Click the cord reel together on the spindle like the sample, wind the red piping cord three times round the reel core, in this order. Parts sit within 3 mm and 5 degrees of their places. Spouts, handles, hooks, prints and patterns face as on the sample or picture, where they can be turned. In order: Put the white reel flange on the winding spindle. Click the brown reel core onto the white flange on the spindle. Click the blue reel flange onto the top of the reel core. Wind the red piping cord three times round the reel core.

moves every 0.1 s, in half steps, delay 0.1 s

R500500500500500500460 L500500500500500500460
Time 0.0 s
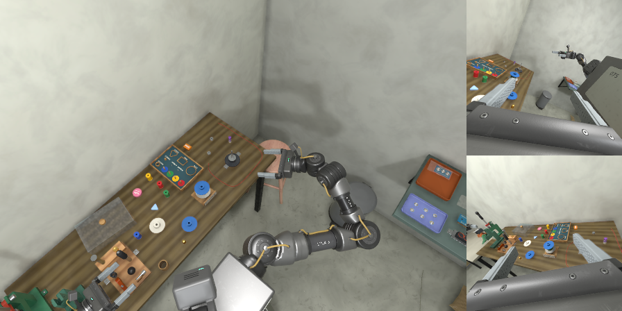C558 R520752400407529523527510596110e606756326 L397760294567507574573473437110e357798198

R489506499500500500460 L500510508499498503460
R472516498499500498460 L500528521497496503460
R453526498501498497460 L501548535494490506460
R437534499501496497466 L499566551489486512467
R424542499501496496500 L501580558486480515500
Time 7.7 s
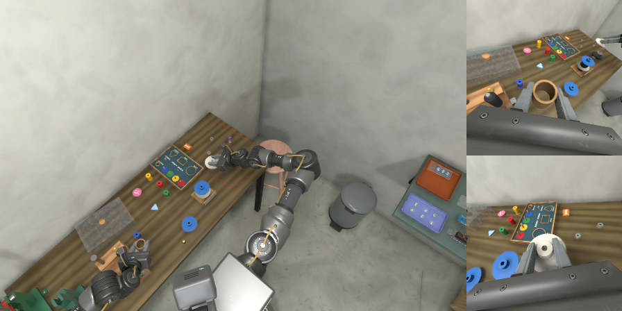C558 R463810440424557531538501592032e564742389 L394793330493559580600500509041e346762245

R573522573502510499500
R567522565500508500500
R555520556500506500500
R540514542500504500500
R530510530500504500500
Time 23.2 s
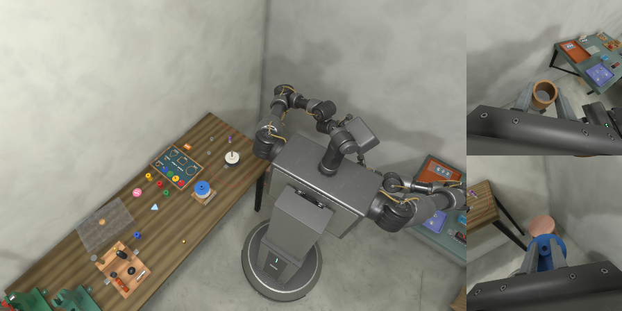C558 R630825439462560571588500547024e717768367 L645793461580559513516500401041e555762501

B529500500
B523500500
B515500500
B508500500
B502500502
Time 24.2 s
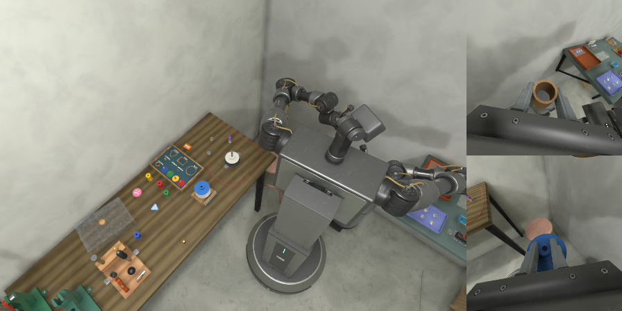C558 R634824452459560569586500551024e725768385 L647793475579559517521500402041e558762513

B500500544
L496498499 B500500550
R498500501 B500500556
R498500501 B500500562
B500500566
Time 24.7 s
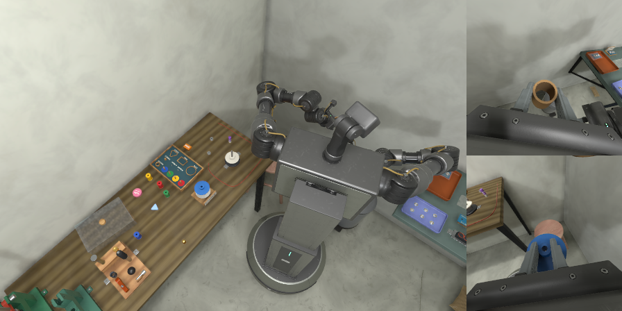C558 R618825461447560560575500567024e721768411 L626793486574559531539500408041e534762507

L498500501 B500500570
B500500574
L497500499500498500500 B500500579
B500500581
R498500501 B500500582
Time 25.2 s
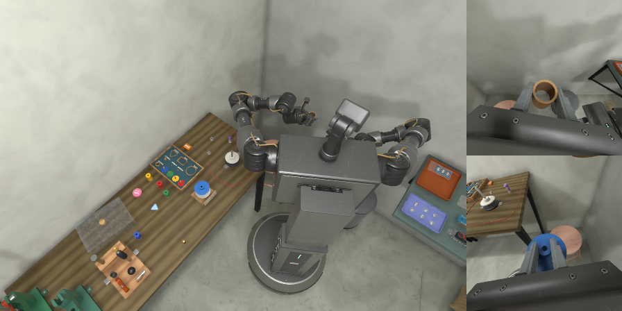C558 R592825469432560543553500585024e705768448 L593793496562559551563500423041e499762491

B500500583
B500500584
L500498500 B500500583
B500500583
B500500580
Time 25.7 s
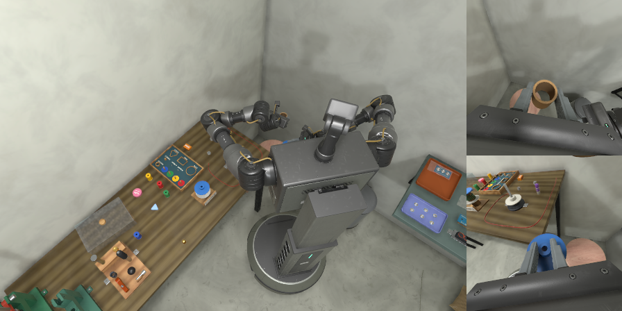C558 R561825470422560519524500597024e676768485 L554793495543559568584500446041e467762461

B500500576
B500500573
B500500570
B500500565
L502500499 B500500562
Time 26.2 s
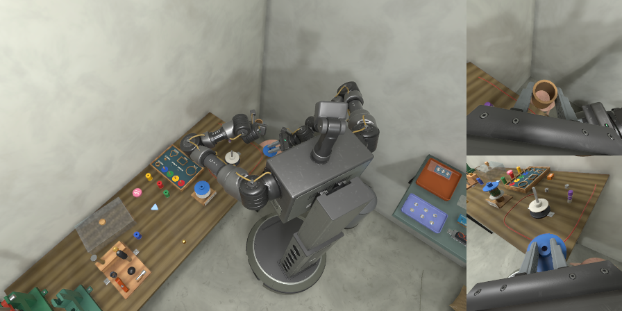C558 R535825462420560497496500600024e640768508 L521793484523559577596500472041e447762427

B500500554
B500500548
B500500542
R503498501 B500500535
B500500529
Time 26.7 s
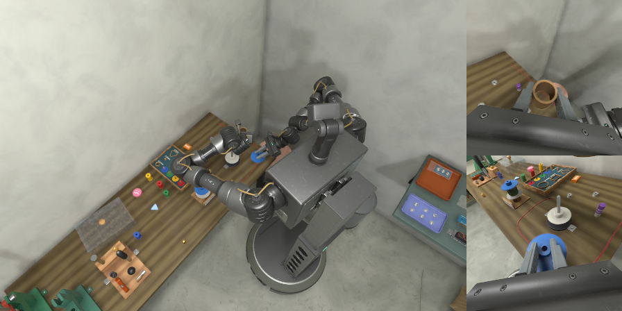C558 R520825452422560482477500597024e612768519 L502793472508559580600500491041e439762400

L503500501 B500500521
R502500499 B500500513
R503500501 B500500506
hold
L503500501500502500500
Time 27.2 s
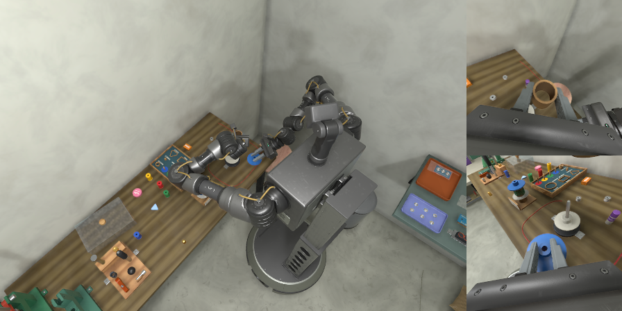C558 R515825449423560477472500596024e602768521 L496793467503559581600500497041e437762390

L500500500
L497500499500500500500
hold
hold
L495514497500506500500e490520469
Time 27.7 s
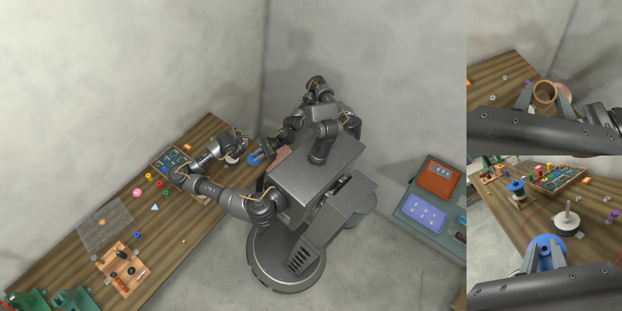C558 R515824449423560478472500596024e602768521 L496793467503559581600500496041e437762390

L487530493500512500500e483550438
L480548490500522500500
L475558487500530500500
L472560486502532499500
L474560485504532499500
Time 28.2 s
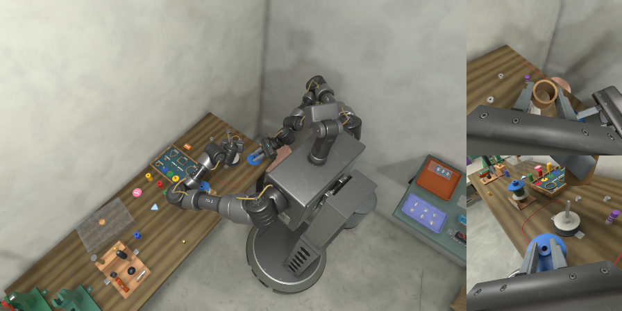C558 R515824449423560478472500596024e602768521 L492804466517560578598500479041e435776374

L479550488502526499500
L484538490502518499500
L492520496502510499500
hold
L500500500
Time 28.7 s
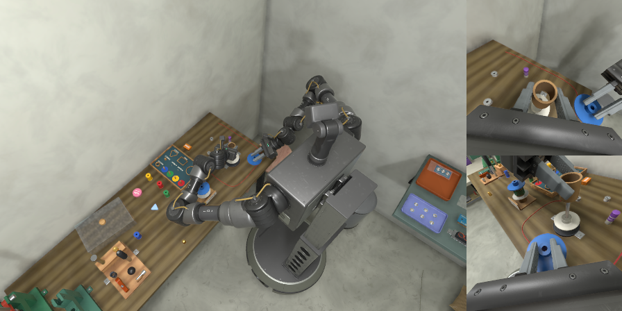C558 R515824449423560478472500596024e602768521 L488814463531559575593500462041e435785359

hold
hold
L500520500
L500542500
L500562500
L500564500
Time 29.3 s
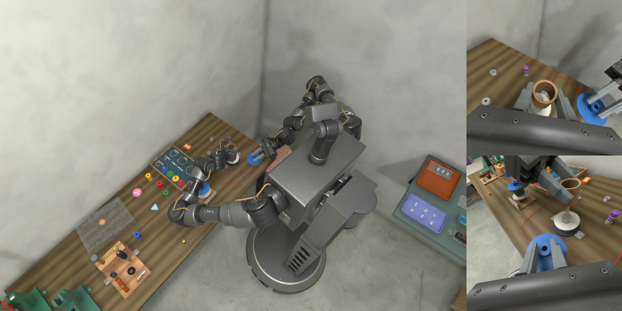C558 R516825449423560478472500596024e602768521 L488818463531559575593500462041e436787357

L499556498
L499540498
L500528500
L500522500
L500520500
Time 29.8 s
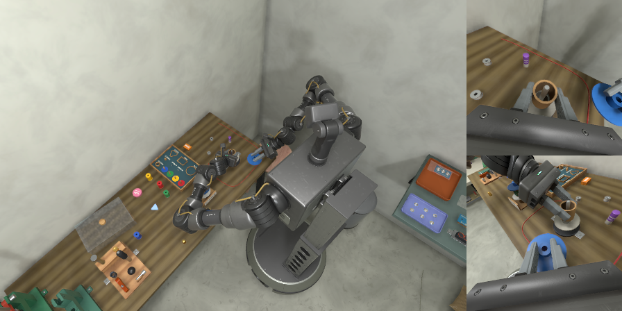C558 R516824449423560478472500596024e602768521 L488831463531559575593500462041e440795354

L500518500501500502509
L500512500
hold
hold
hold
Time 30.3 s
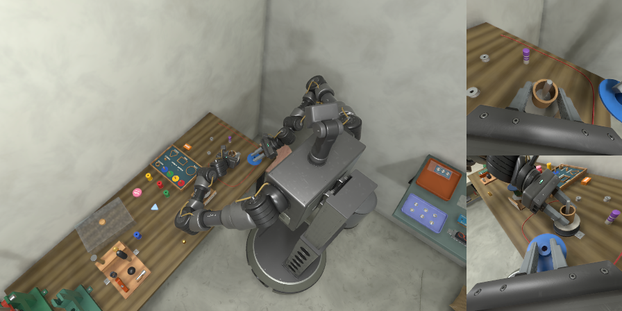C558 R516824449423560478472500596024e602768521 L488835463530559575593501462050e442797353

hold
L499484498
L499468496
L498460494
L500460494
L499474498
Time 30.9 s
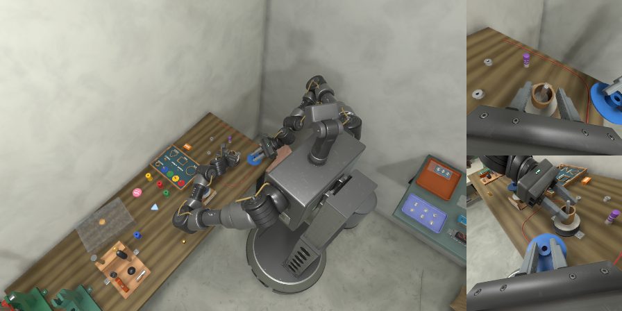C558 R516824449423560478472500596024e602768521 L488828462530559575593501463050e440794353

hold
hold
L502500499499500498479
hold
hold
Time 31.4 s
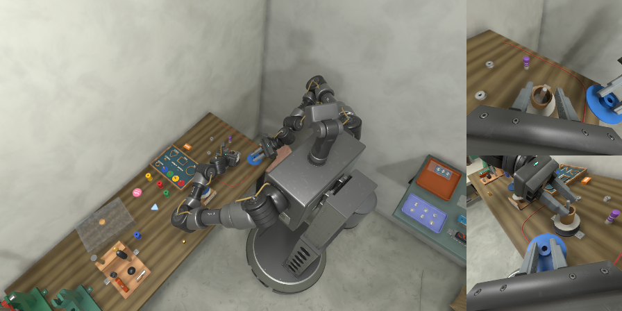C558 R516825449423560478472500596024e602768521 L488826462530559575593500462037e439792354

L500500500
L500502500
L500510500
L500518500
L500520500
L499526498
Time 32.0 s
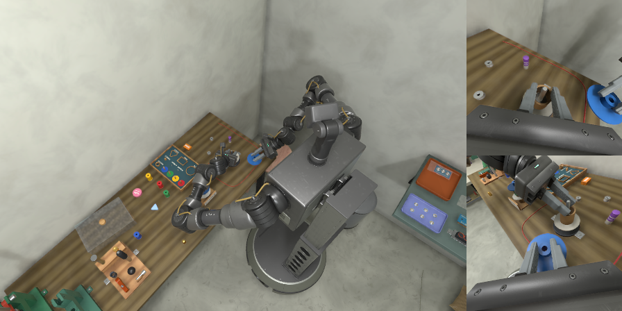C558 R516824449423560478472500596024e602768521 L488827462531558575593500462028e439793354

L497532499
L497536499
hold
hold
L497526497
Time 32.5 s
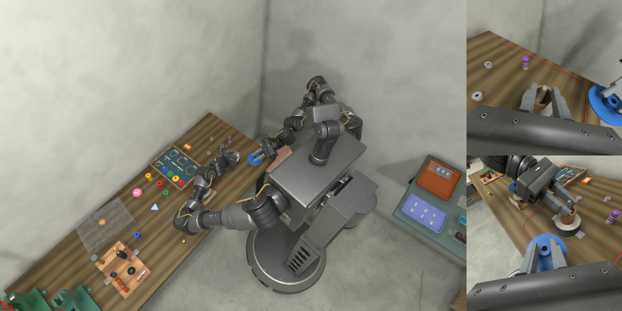C558 R516824449423560478472500596024e602768521 L488827463532555577593499463029e440794352

R495498504 L497516497
R489490505 L497502497
R481478506500498500500 L496488495
R471464509500496500500 L492478482
R464454511500496500500 L485472465
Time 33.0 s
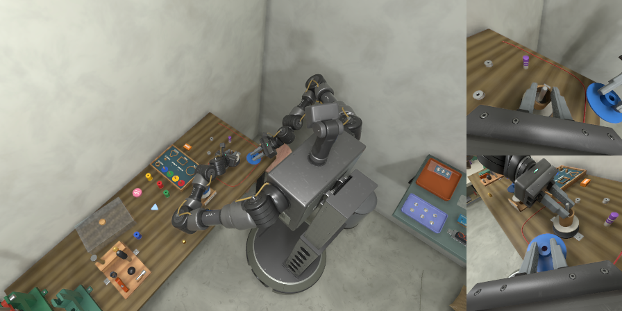C558 R514822450423560477472500596024e600765521 L488827462531558575593499462029e439793353

R452446515500494500500 L479468446499500503500
R439446519500492500500 L474464431
R426460525500492500500e451428497 L468460418
R420478527499492498500e451450492 L464460411
R428500525502494499500e459484490 L466464412
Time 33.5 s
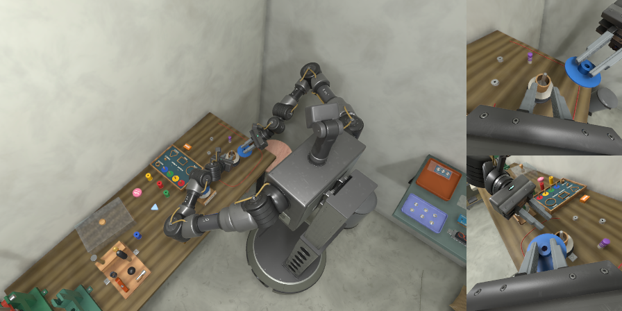C558 R500810454424559473466500594024e589747522 L482818447530559575593500463029e433784340

R440514521500494500500e467504489 L469470420
R457520516500496500500 L475478434
R470518511 L483484453
R483512507 L490492474
hold
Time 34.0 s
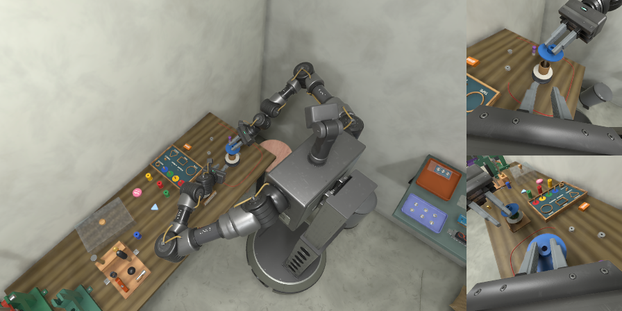C558 R486813459426560469462500592024e580746520 L474811428530559575593500463029e431772318

hold
hold
hold
R502508499
R499518498
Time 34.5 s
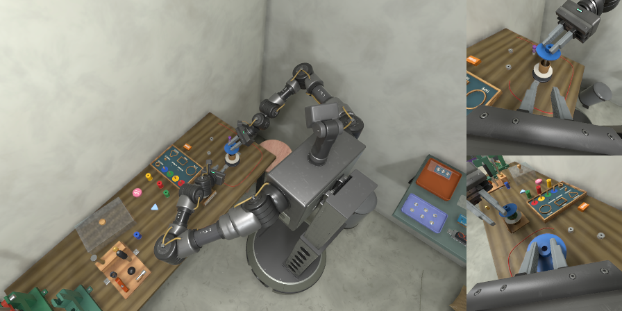C558 R485813460426560469462500592024e580746520 L474811428530559575593500463029e431772317

R499524498
R500524500
R500528500
R500534500
R502532499
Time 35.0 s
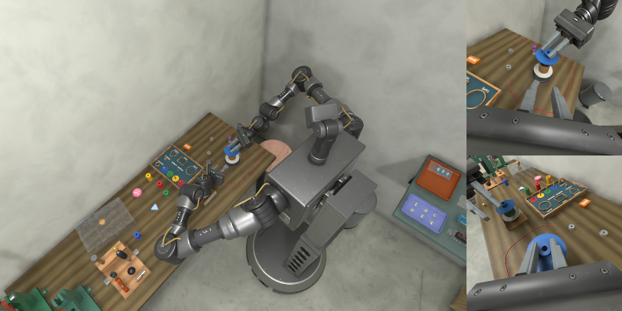C558 R485819460426560469462500592024e580751519 L474811428530559575593500463029e431772317

R501526502
R500522500
R500520500
R502522499
R502524499
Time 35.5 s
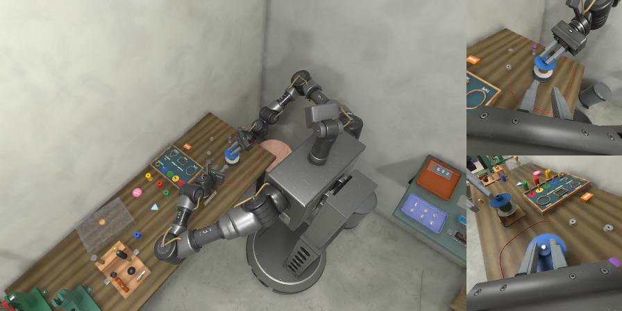C558 R485826460426560469462500592024e580757518 L474811428530559575593500463029e431772317

R502530499
R502536499
R502542499
R502546499
hold
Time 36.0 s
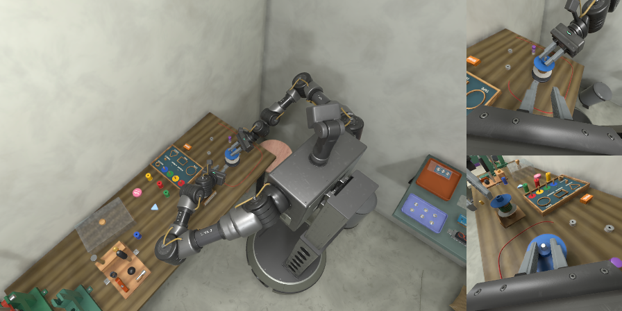C558 R485827459424557469462500592024e581760518 L474810427530559575593501462029e431772317

R503542501
R503530501e484496495
R502514499
R502502499
R502490499
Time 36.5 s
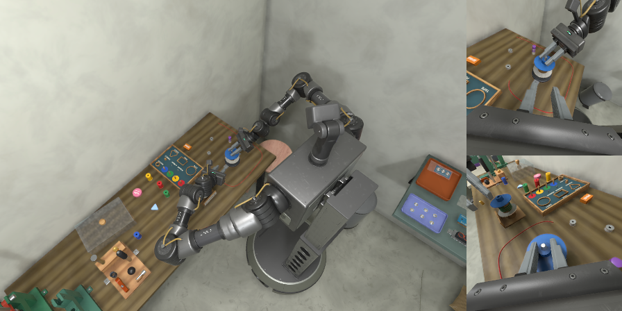C558 R485827459424557469462500593024e581759518 L474811427530559575593500463029e431772317

R502488499
hold
hold
hold
R503506501 L491514511497490499500
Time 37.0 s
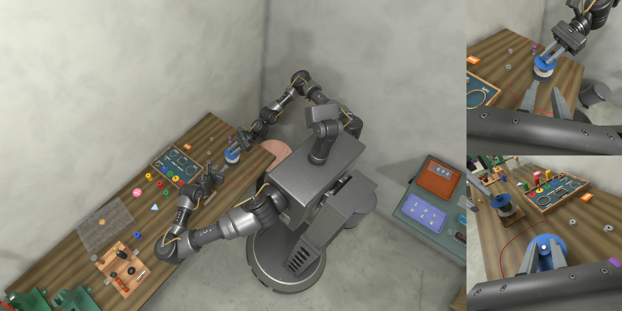C558 R485825459426560469462500592024e580756518 L474810427530559575593500463029e431772317

R503510501500500500513 L482526522494482500500
R503510501 L477532528489474499500
L474534529487470500500
L475532529487466500500
R502498499 L477530526487466500500
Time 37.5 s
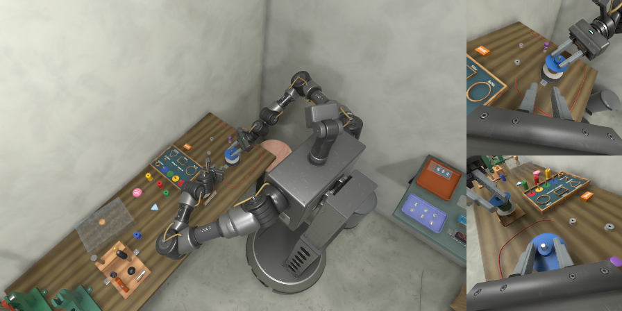C558 R485827460426559469462500592037e580757518 L469817433518564575598498479029e431776323

R509484503 L478530524487468500500e496510554
R520466510 L478530524487466500500e495508558
R530450528500504500500 L478528524487466500500
R530448547500510500497 L479528521487468500500
R511468576500520500500 L477530522487468500500
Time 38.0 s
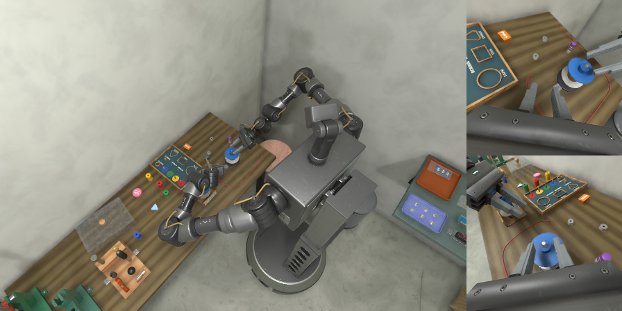C558 R489821462425560470463500593037e584752520 L463824439496572570599496509029e431779338

R489498598501528502500e530490509 L476532522487466500500
R471524608499532503496 L474532525487466500500
R463536610499536503500 L475532527487468500500
R461542611501538502500 L477532526489472499500
R463542610501540502500 L481528521492476500500e509492562
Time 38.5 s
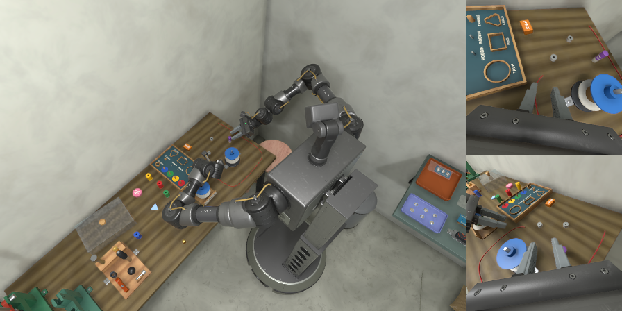C558 R486821486420559489486500599030e591751523 L457832446478579558593498538029e432780357

R464540606501538502500 L488516510494486502500e504488541
R463540604501536502500 L495506504e502492518
R467536594501532502500
R472534584501526502500
R475526569501520502500
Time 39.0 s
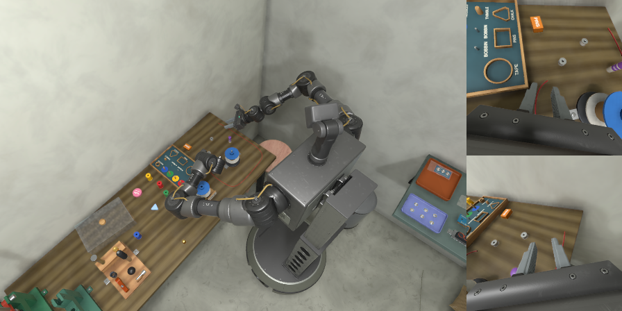C558 R477831514420558515518500598030e586760520 L454836449472581551588500548029e433779365

R482520550500512500500
R489510526502506499500
hold
hold
hold
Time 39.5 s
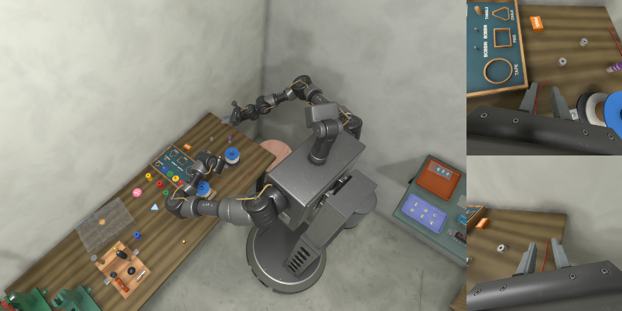C558 R473836525421557523528500596030e582764517 L454836449472581552588500548029e433779365

hold
R492510502498500501490 L496510508500500500492
R485522505 L490522514
R479528507 L487528519
R480528508e470514484 L489526518
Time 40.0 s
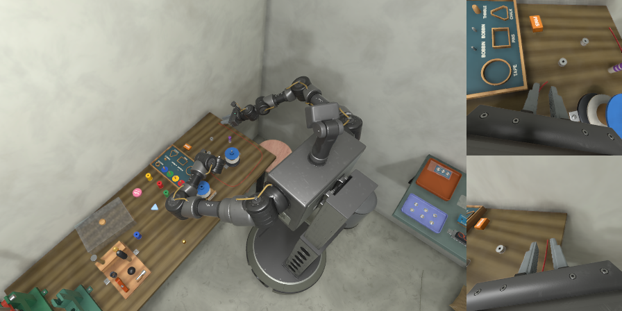C558 R471838526421557523528501596020e581765516 L453838450472581551588500548021e434781365

R485524505e477512486 L492522515
R490520503 L494520508
R496516501 L497516505
R499514503 L499514503
R498514501 L500512500
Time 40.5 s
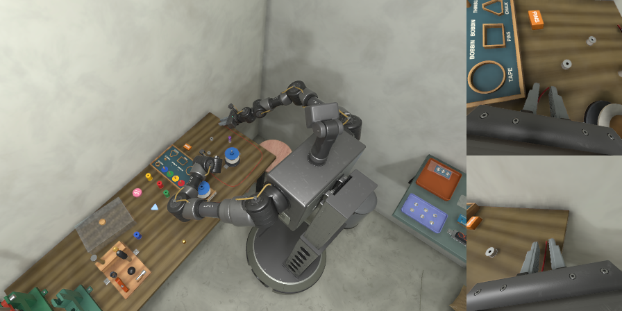C558 R468844527421557523528501596020e576769513 L451844453472581551588500548021e435784364

R500512500 L499512498
R499506498
R500502500
L500506500
R500502500500500500486 L500506500499500498486
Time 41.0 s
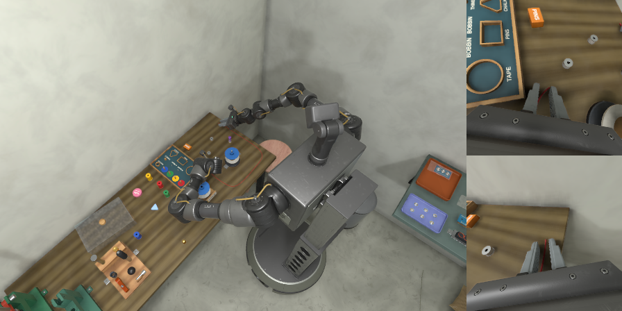C558 R468846527421557523528500596020e575771512 L451846453471581552588500548021e436785363

hold
hold
hold
hold
hold
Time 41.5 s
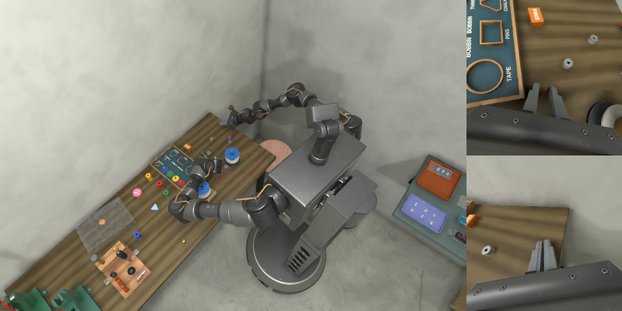C558 R468846527421557523528500596003e575771512 L451846453472581552588500548021e436785363

hold
L505506503499500498497
hold
L503506503499500498506
hold
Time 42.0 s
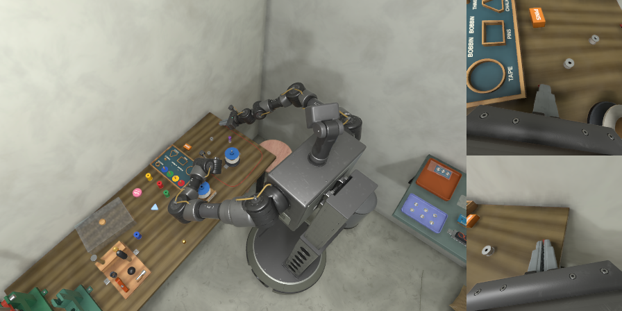C558 R468846527421557523528500596003e575771512 L451846453471581552587500549000e436785363

hold
hold
hold
L503502501499500498518
L503498501
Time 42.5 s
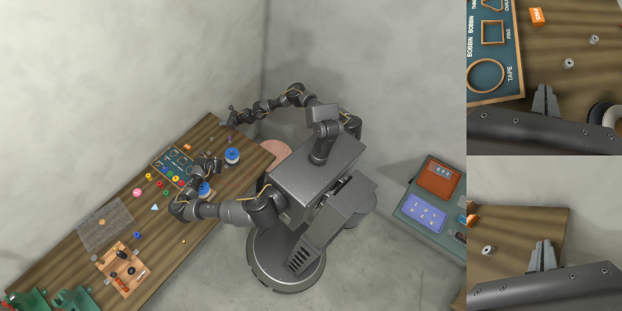C558 R468846527421557523528500596003e575771512 L451846453472581552587500549009e436785363

L496494501
L498492501
hold
hold
hold
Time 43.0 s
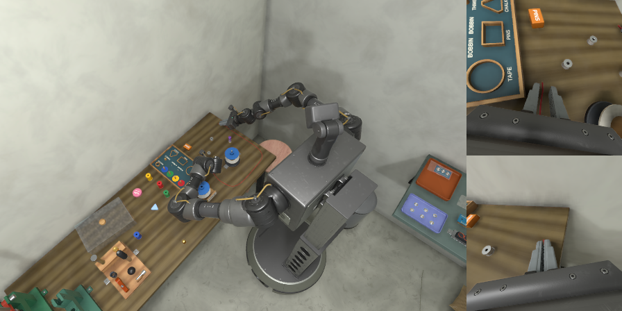C558 R468846527421557523528500596003e575771512 L451845453472581551587499549020e435784364

L499504498
L499508496
L501510496
L499508498
hold
hold
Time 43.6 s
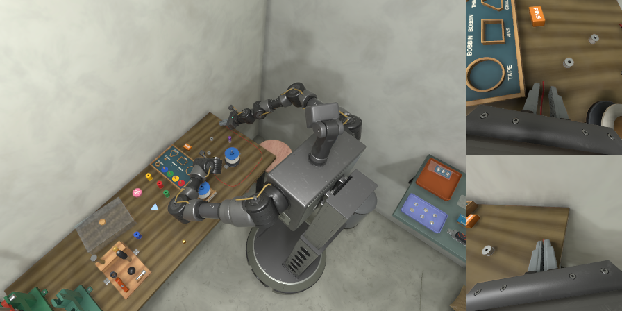C558 R468846527421557523528500596003e575771512 L451846453472581551587499549020e436785363

hold
L500506500498502501486
hold
L500506500500500500500
hold
hold
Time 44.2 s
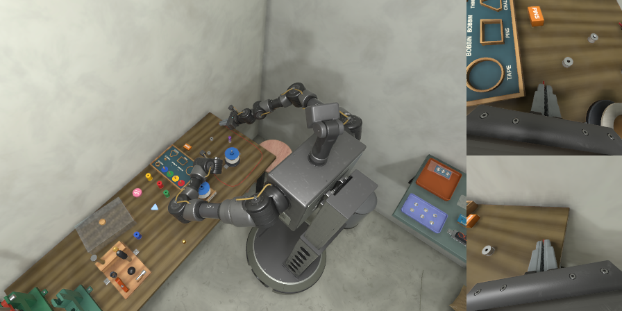C558 R468846527421557523528500596003e575771512 L452846453472581552588500548003e436785363

hold
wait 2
R499486503 L498498501500502500500
R501468502 L498488501500506500500
R504446501 L499470498502512499500
R516436497 L506452494506518500500
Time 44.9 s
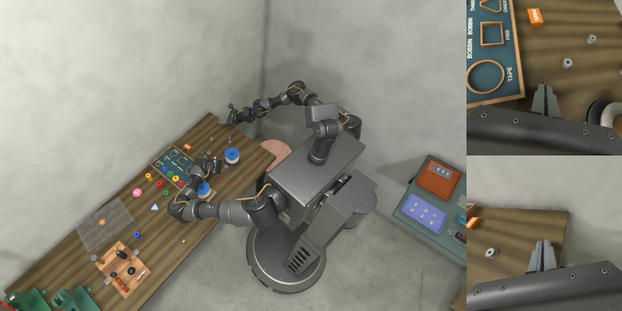C558 R468842527421557523528500596003e576769513 L451845453473581553589500546003e435784362

R532424501 L514442485508524500500
R544420499 L523442474508526500500
R551412501501498502500 L531454459508528500500
R555412502e563436528 L539470450508528500500
R557408501501498502500e564430524 L545482448508528500500
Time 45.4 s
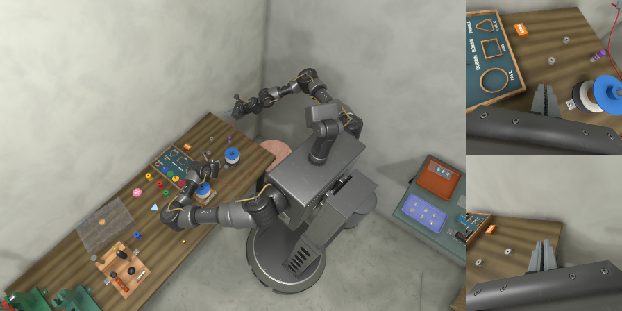C558 R478821527421556523528500596003e588756521 L457832446486577563597497525003e430778352

R556408499e567436519 L549486449509526501500
R555410502500496500500e569444514 L555492455509526501500
R554408506501496502500e568444510 L561494462508528500500
R553406509e566442504 L566496471508528500500
R550404514501498502500e565444501 L570498476508528500500
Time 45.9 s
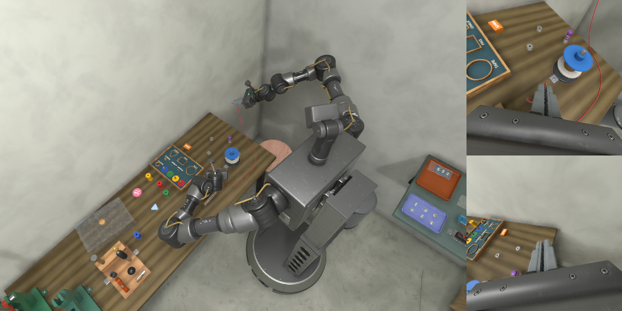C558 R492797528419555522526500597003e606740525 L471829434502572570600497500003e431779335

R545404517e560442496 L570500484510528499500
R542406520498496501500 L571504492510528499500
R541402525499496503500 L573506500508528500500
R541402529 L571508507508526500500
R537404532501498502500 L567510513508524500500
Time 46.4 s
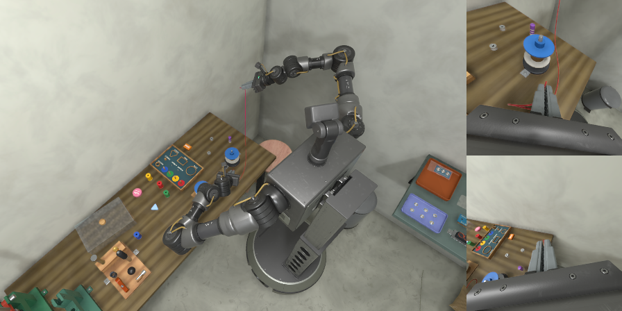C558 R504772533418553520524500597003e622726524 L489829432520566572597498475003e434785331

R534404535 L560510517508524500500
R530404537501498502500e531460486 L545508517506520500500
R529404539501498502500e527460485 L534506515504516501500
R527406540e521460485 L523504512503510501500
R528404542500498500500 L515504508502506499500
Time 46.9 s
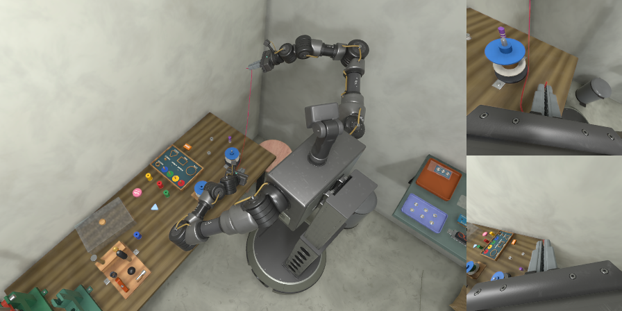C558 R513747542417552518522500598003e632716521 L502832436533562571591500458003e438793336

R526404544501498502500
R525404545501498502500
R523408545
R521408546501498502500
R518416543
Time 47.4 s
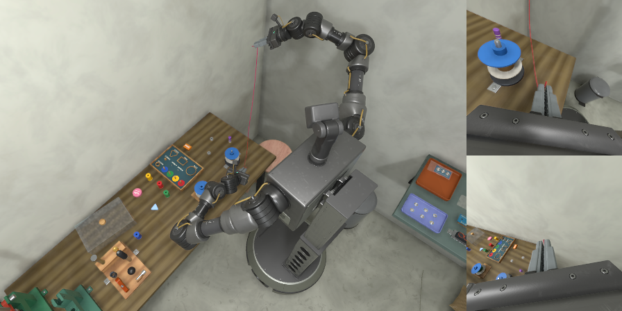C558 R520722554416551517520501598003e633707517 L504832436534562571590500456003e439794337

R516428537
R511440530502500499500
R510452524
R508464518
R507474515501500502500
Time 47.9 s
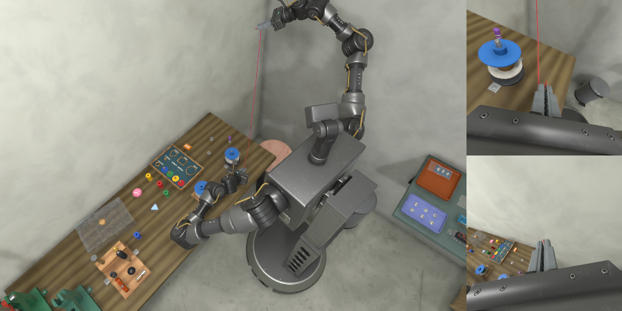C558 R523705562415550516519500598003e627697515 L503832436534562571590500457003e439794337

hold
hold
R500500500
hold
hold
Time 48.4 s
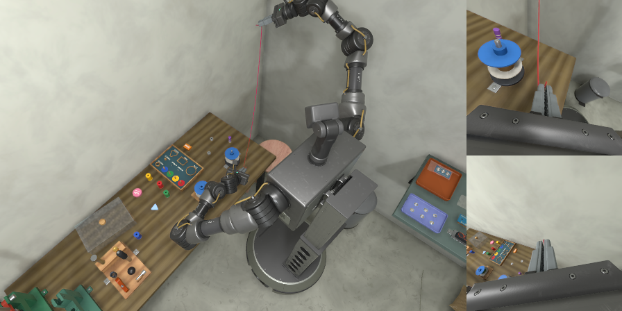C558 R524703564415550516519500598003e626696514 L503832436534562571590500457003e439794337

hold
hold
hold
hold
hold
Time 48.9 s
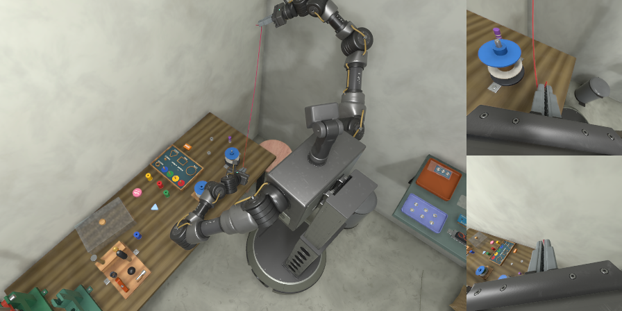C558 R524703564415550516519500598003e626696514 L503832436534562571590500457003e439794337

hold
hold
hold
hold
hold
